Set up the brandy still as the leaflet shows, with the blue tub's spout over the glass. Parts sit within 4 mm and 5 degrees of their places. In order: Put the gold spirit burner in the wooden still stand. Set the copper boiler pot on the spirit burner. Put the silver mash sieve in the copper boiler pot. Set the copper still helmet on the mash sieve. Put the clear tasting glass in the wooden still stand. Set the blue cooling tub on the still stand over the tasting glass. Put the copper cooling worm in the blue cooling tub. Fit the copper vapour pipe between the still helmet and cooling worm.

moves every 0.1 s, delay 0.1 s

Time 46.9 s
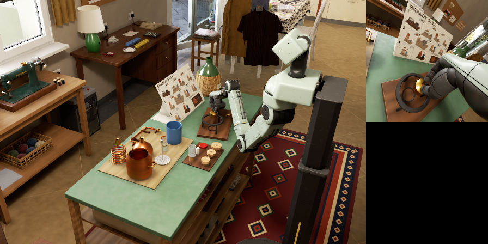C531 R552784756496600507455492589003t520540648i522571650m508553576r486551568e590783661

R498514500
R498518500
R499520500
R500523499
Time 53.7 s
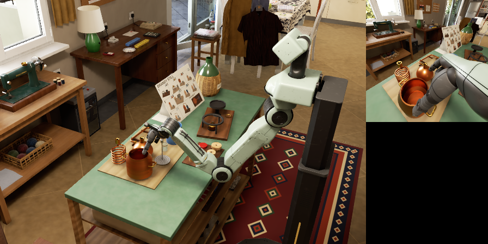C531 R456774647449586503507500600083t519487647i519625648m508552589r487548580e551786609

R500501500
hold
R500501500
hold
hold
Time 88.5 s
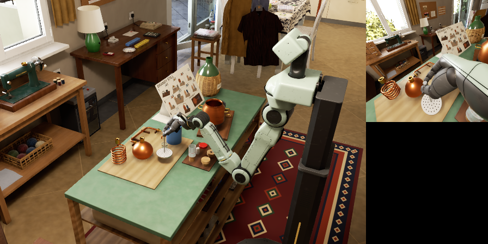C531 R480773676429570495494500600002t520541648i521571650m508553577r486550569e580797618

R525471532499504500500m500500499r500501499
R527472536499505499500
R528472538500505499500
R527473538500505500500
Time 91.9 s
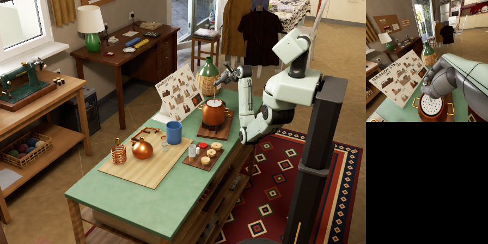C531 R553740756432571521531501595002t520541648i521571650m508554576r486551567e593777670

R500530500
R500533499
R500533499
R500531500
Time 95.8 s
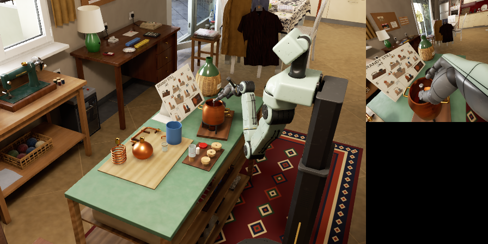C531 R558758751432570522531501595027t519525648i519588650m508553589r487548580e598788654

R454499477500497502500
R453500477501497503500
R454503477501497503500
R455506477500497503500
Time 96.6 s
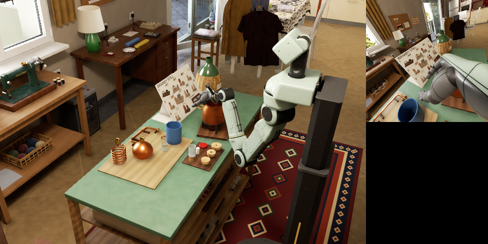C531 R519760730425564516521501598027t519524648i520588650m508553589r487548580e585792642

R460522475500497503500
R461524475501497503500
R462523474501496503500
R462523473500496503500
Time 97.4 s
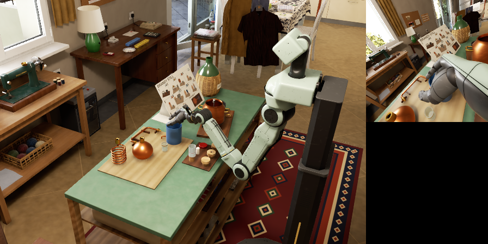C531 R483778707419558510512501599027t519524648i520588650m508553589r487548580e582797624

R464517470500497503500
R466516472501497503500
R472513477501498503500
R480510483500498502500
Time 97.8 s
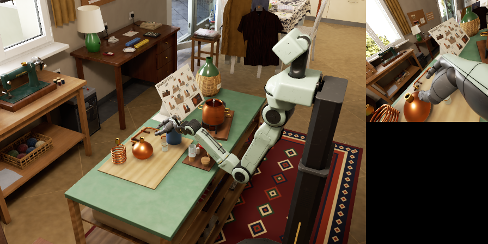C531 R466785694416554507508500600027t519524648i520588650m508553589r487548580e580797619

R490505491
R497502498
hold
hold
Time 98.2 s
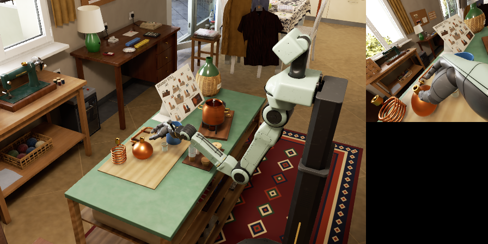C531 R461787689415553505506500600027t519524648i520588650m508553589r487548580e579797618

hold
R490507501
R480513501
R475517501
R476516502
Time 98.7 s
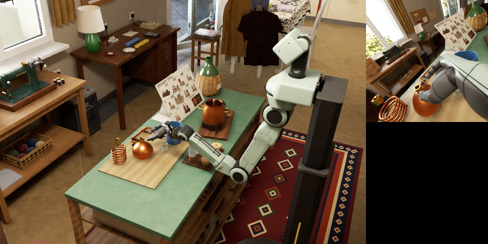C531 R456790689415553505506500600027t519524648i520588650m508553589r487548580e576796619

R481513501
R487509500
R493506500
hold
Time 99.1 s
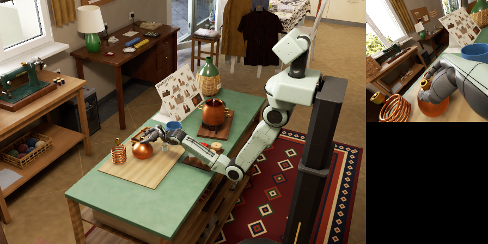C531 R447795690415553505506500600027t519524648i520588650m508553589r487548580e571794620

hold
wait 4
Rt500503500i500496500
Rt500505500i500495500
Ri500495500
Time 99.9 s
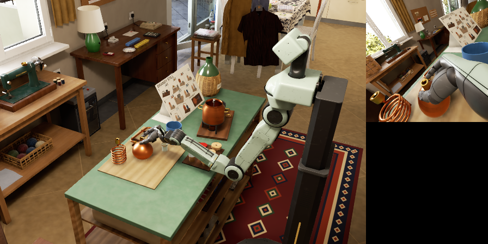C531 R447796690415553505506500600027t519525648i520588650m508553589r487548580e570794620

Rt500504500i501494500
Rt500503500i501494500
Rt500503500i501494500
Rt500504500i500495500
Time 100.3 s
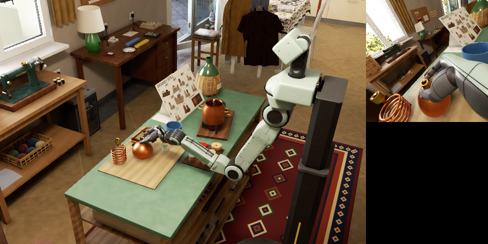C531 R447796690415553505506500600018t520530649i520581650m508553589r487548580e570794620

Rt500504500i500495500
Rt500504500i500497500
Rt500504500i500500499
Rt499500500i501497499
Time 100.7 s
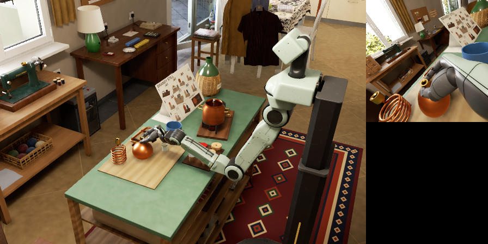C531 R447796690415553505506500600011t520534649i521577651m508553589r487548580e570794620

Rt500504499i501492498m500500499r500500499
Rt501508497i502487497m500499496r500500496
Rt501512497i502485496
Rm500500496r500500496
Rt501513497i502488497m500500496r500500497
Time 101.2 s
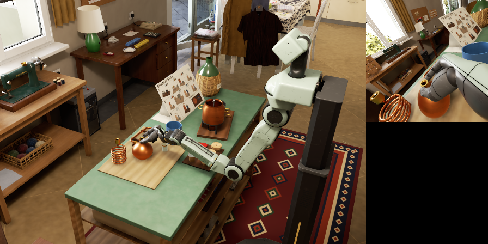C531 R447796690415553505506500600009t520535648i521574650m508552585r487548576e570794620

Rm500500496r500500497
Rm500500496r500501497
Rm500500496r500501497
R501495500
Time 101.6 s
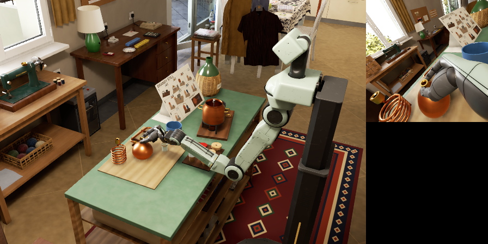C531 R447796690415553505506500600009t520535648i521574650m508552581r487549572e570794620

R501484501m500500496r500501497
R505475504
R513471507500502500500t504512497m500501498r500501497
R521470511500503500500
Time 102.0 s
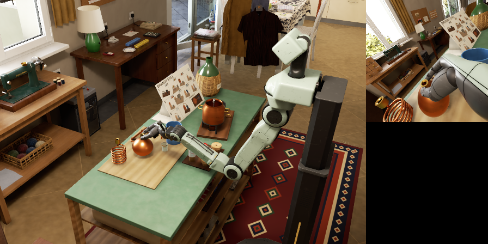C531 R449788691415553505507500600009t518535648i521574650m508552577r486550569e569794621

R528468515500504500500
R533468518500505500500m500501499r500501499
R534467519500505500500
R534467520500505500500
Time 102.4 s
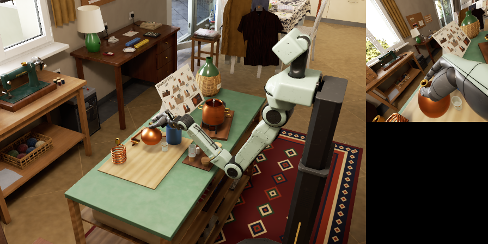C531 R464772699416553512514500599010t519535648i521574650m508554576r486551567e571793624

R534467520500505500500
R534468520500506500500
R534468521500506500500
R534468521500505500500
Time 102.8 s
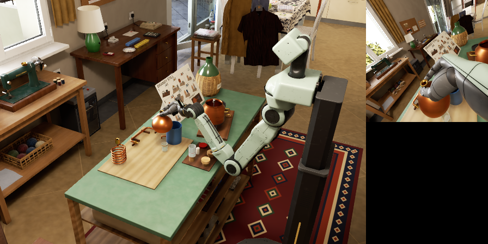C531 R479757709417553519523501597010t519535648i521574650m508554576r486551567e571792630

R535469521500505500500
R536469522500505500500
R535470522500505500500
R535471522501506500500t504512497i501488496
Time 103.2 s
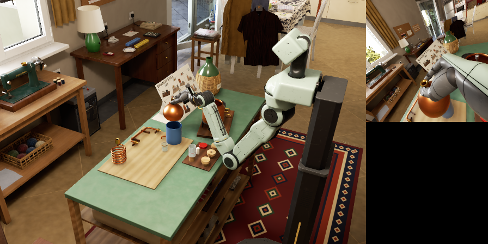C531 R493745717418553524529501596010t519535648i521574650m508554576r486551567e570789637

R536473522500506500500
R538476524500506499500
R540480525500506499500
R541485526500506500500
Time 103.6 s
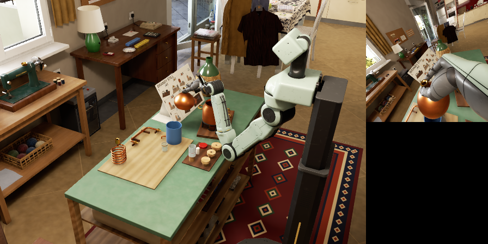C531 R510734728421553532537500593010t520535648i521574650m509554576r486551567e570785647

R542489526500506500500
R542494527500506500500
R542500527500506500500
R542504527501506500500
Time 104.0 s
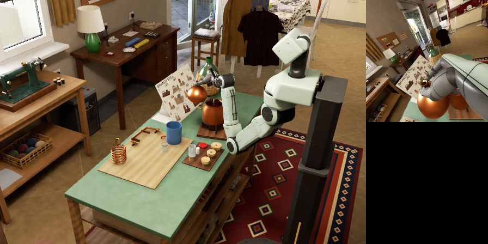C531 R529730740424553538545501589010t520535648i521574650m509554576r486551567e576782657

R540508526501506500500
R535510523500505500500
R529511519500504500500
R522509514500503500500
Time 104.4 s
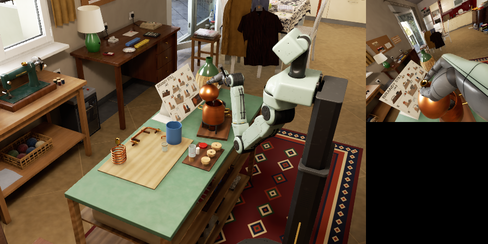C531 R546733752427553544552501585010t520535648i521574650m509554576r486551567e586783660

R516507510500503500500
R511504506
R507503503
R504501502
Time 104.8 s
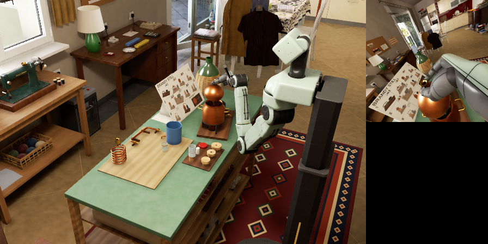C531 R552736756429553546554501584010t520535648i521574650m509554576r486551567e590784659

R501500501500501500500
hold
hold
R500500499
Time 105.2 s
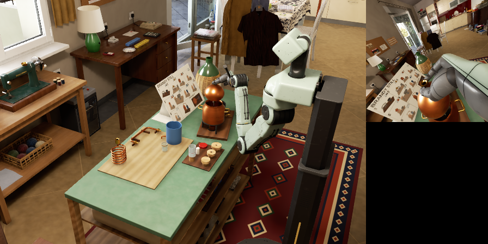C531 R553736756429553546555501583010t520535648i521574650m509554576r486551567e590784660

hold
hold
R501507499
R501514500
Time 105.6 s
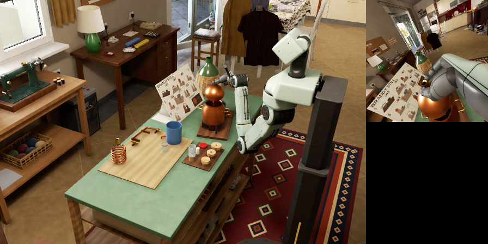C531 R553736756429553547555501583010t520535648i521574650m509554576r486551567e590784660

R501518500
R501517499
R500516499
R500513499
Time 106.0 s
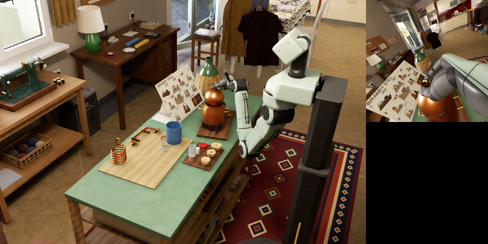C531 R553745756429553546555501583010t520535648i521574650m509554576r486551567e592788653

R500511499
R500509500
hold
hold
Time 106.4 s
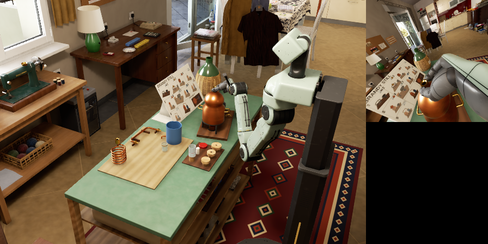C531 R553748756429553547555501583010t520535648i521574650m509554576r486551567e593789651

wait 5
R500502500t502506499i501494499
Rt500501500i500499500
Rt500499500i500501500
hold
Rt500499500i500501500
Rt500499500i500501500
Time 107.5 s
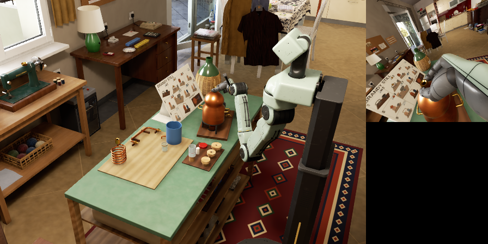C531 R553748756429553547555501583013t520533649i521576650m509554576r486551567e593789650

Rt500495500i499505500m500500501r500500501
Rt500492500i499510500m500500502r500498506
Rm500498508r500497508
Rt499497500m500500507r500497508
Rt500501500m499500507r500499507
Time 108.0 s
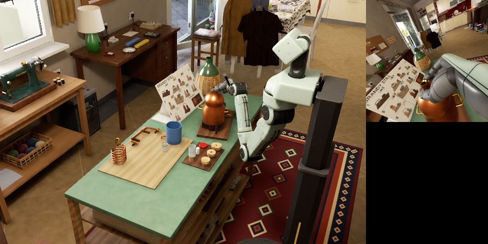C531 R553749756429553547555501583024t520526649i520584650m509553578r487549572e593789650

Rm499500507
Rt500501500m500498505
Rm500499504r500500501
Rm500500502r500500501
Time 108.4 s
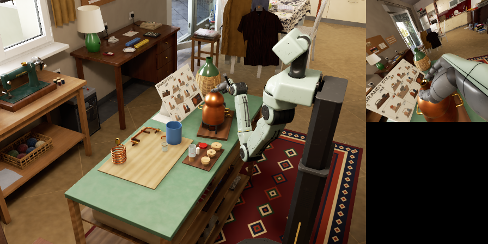C531 R553748756429553547555501583024t520527649i520586650m508552588r487548579e593789650

hold
hold
R509494494t500497500i500502500
R518487487t500493500i500506500
R519486479t500492500i500507500
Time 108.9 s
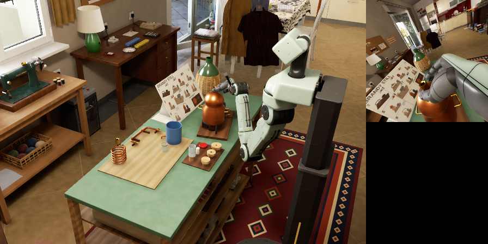C531 R555746754429553547555501583025t520525649i520587650m508552589r486548580e593789651

R513489472500502499500
R495499466499504499500
R476510462499505499500
R467516462499505499500
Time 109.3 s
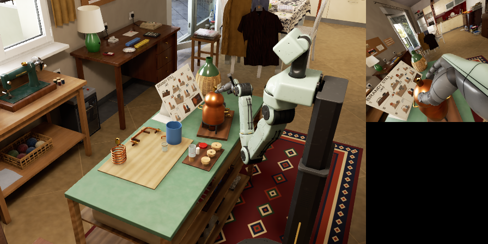C531 R557743741432553550559501581035t520519649i520594650m508552590r486548580e594791647

R466517464499505499500
R466518466499506499500
R466519467498506499500
R464520468498505499500
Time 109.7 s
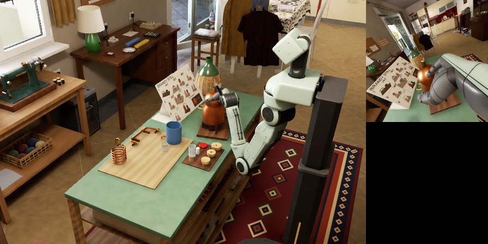C531 R543750726437555555566500575035t520519649i520594650m508552590r486548580e587796633

R463522470499505499500
R463524471499505499500
R462525472499505499500
R461526474499506500500
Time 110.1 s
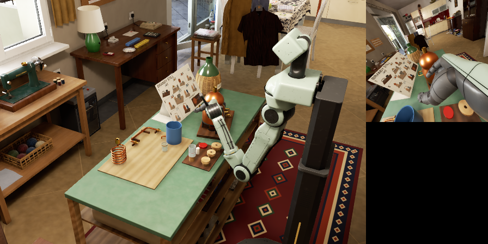C531 R527760713443557560573500569035t520519649i520594650m508552590r486548580e583798622

R461528476498506500500
R461529477498505499500
R461528478498505499500
R461528478498505499500
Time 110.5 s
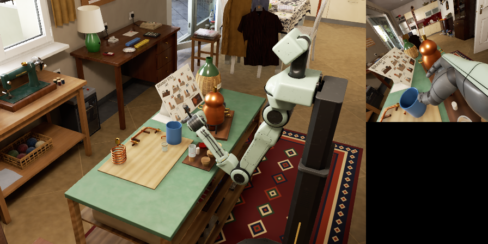C531 R509772702450558564579501561035t520518649i520594650m508552590r486548580e578797617

R461529478499505499500
R461529477499505499500
R461528477498505499500
R467533481498506499500
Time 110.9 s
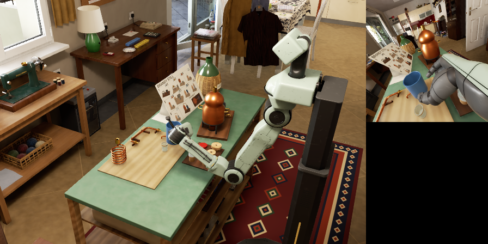C531 R492785692457559568584500554035t520518649i520594650m508552590r486548580e568794614

R475539486498506499500
R486537493498504500500
R497529499498503500500
R502518501
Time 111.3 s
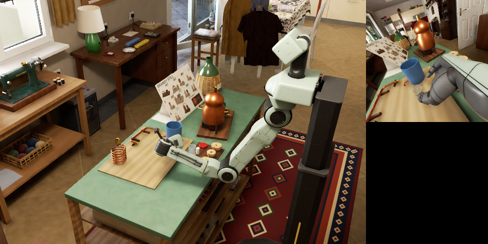C531 R483800687464561571589500546035t520518649i520594650m508552590r486548580e560790613

R502507501499500500500
hold
R500501500
hold
hold
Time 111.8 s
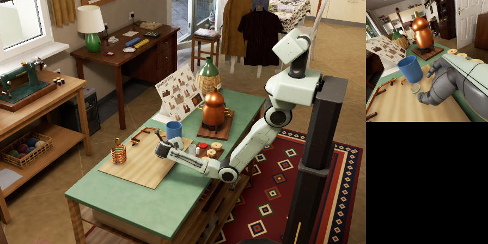C531 R484803688464561570589500545035t520518649i520594650m508552590r486548580e560790613

hold
R494509508
R489517517500501500500
R489519520
R490518520
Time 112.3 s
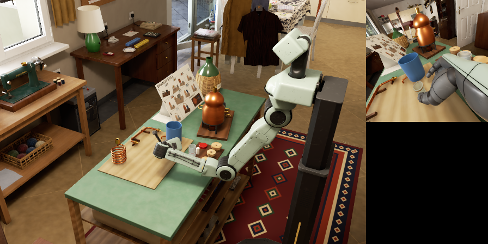C531 R481807692465561571590500544035t520518649i520594650m508552590r486548580e558789615

R492514516
R494511511
R496506506
R499503502
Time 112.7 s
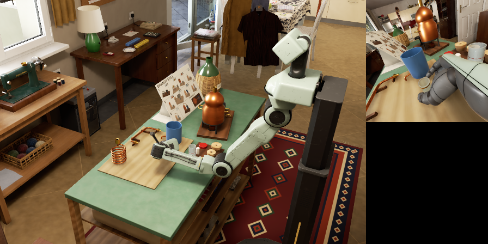C531 R477813699465561571590500544035t520518649i520594650m508552590r486548580e554786618

hold
hold
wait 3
Rt500505500i500496500
Rt500507500i500494500
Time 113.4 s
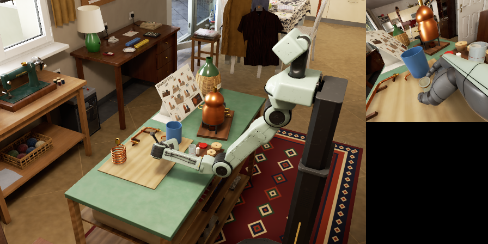C531 R477813699465561571590500545035t520518649i520594650m508552590r486548580e554786618

hold
Rt500504500i500494500
Rt500504500i500493500
hold
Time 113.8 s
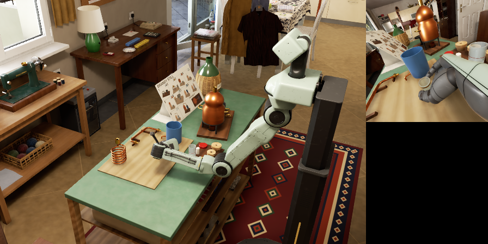C531 R477813699465561571590500545026t520525649i520588650m508552590r486548580e554786618

Rt500504500i500493500
Rt499504500i500493500
Rt500504500i501493500
Rt500502500i501495499
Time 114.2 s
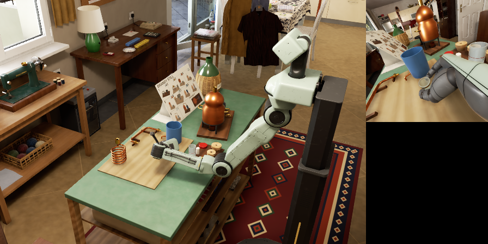C531 R477813699465561571590500545019t520529649i520581651m508552590r486548580e554786618

Rt501506499i501492498m500500498r500500498
Rt501510498i501489497m500500496r500500496
Rt501511497
Rt501513497i502488497m500500496r500500496
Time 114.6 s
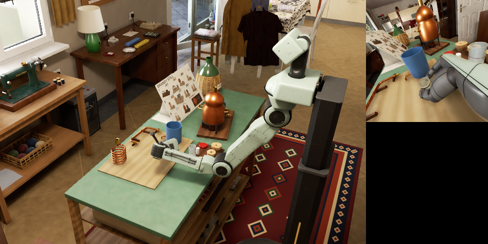C531 R477813699465561571590500545018t520529649i520579651m508552587r487548577e554786618

Rm500500496r500500497
Rt501512498m500500496r500500497
Rm500500496r500501497
R500494500
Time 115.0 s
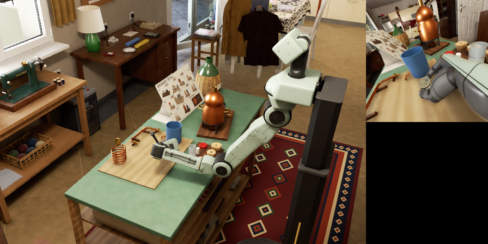C531 R477813699465561571590500545017t520529649i521579651m508552583r487548574e554786618

R501483500m500500496r500501497
R506475501
R513470503500499500500m500500497r500501497
R520466505m500501498
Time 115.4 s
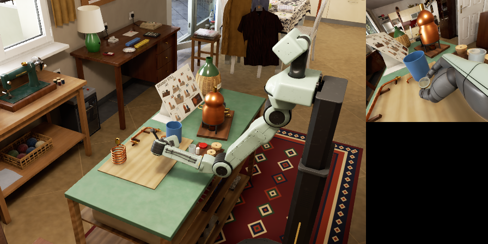C531 R479805699464562570589500545017t520529649i521579651m508552578r486550570e555787618

R527462506500499500500
R531460507501498500500m500501499r500502499
R532460508501498500500
R534462509
